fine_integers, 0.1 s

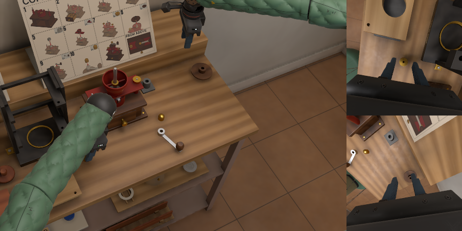R 918 70 982, 0 0 -100, 98 -17 0, 36. L 680 485 835, -3 25 -97, 99 12 0, 44. Camera -17 624 2065, 49 -30 -82, -36 -93 12
91752,6997,98204,24067,20170,10,3599,68037,48511,83458,-19442,-22027,-2526,4367

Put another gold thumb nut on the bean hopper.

91752,6968,98187,24068,20169,10,3599,68033,48543,81259,-19450,-22023,-2528,4367
